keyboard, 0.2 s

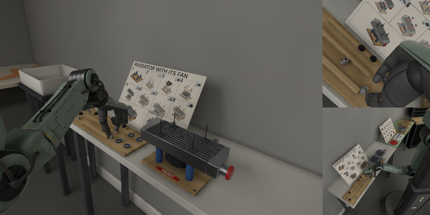R -179 404 708, 0 100 -1, 52 0 85, 12, tips 20 34 149, 21 78 150, 8 52 90, -13 48 79. Base. Camera 445, 1 39 92, 100 -4 0

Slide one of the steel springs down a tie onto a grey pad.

> a1 f3 w1 x1
